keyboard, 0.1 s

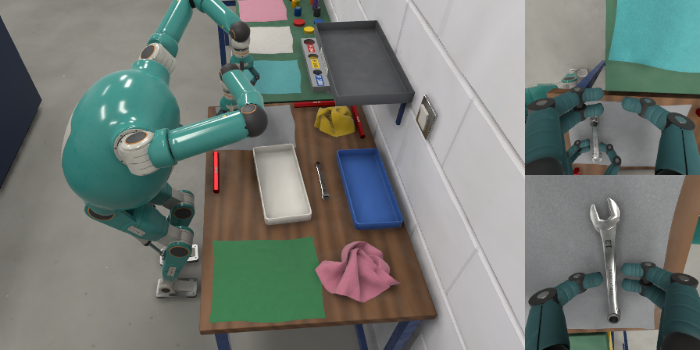R -116 1036 1201, 0 100 -1, -100 0 -5, 24, tips 0 -21 130, 12 20 131, -12 20 130. L -87 977 1378, 0 100 1, 100 0 5, 22, tips 0 20 130, 12 -19 131, -12 -19 131. Base. Camera 1045, -1 74 68, 100 1 0

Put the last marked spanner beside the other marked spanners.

R> r6
